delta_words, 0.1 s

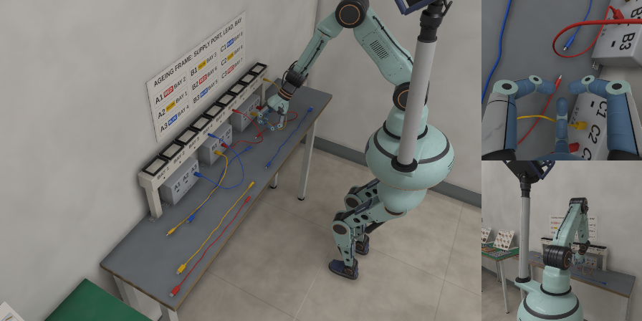R 103 1105 1380, -50 83 -24, -75 -28 60, 22, tips 0 -19 132, 16 9 133, -16 10 133. Base. Camera 1178, 0 69 72, 100 0 0

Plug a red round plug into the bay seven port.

R left 5 down 23 near 4 tipaway 1 ccw 3 tipright 1 open 1t500500501i500500499m500500500
